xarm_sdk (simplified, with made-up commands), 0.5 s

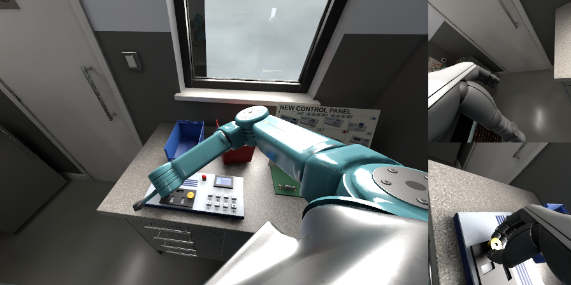R 453 -77 57, -1 1 -100, 100 -10 -1, 17, tips 14 30 124, 23 63 125, 6 61 125. L 419 320 352, 0 0 -100, -100 0 0, 96, tips 15 12 123, 21 -106 124, 4 -106 125. Base. Head -37 41. Camera 104 -51 565, 60 -45 -66, -60 -80 0
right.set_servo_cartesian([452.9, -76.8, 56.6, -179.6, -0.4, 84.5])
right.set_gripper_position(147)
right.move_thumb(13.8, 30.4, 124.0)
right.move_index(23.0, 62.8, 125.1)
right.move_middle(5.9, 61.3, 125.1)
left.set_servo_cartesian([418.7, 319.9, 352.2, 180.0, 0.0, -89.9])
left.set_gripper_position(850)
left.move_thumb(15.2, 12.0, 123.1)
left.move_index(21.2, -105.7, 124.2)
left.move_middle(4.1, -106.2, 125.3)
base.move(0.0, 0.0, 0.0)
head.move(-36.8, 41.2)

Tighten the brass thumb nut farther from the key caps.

right.set_servo_cartesian([453.5, -76.2, 56.6, -180.1, 0.2, 54.3])
right.set_gripper_position(18)
right.move_thumb(18.1, 41.4, 121.0)
right.move_index(22.4, 58.1, 123.8)
right.move_middle(5.8, 58.3, 124.1)
left.set_servo_cartesian([419.3, 320.2, 351.8, 180.0, 0.0, -90.0])
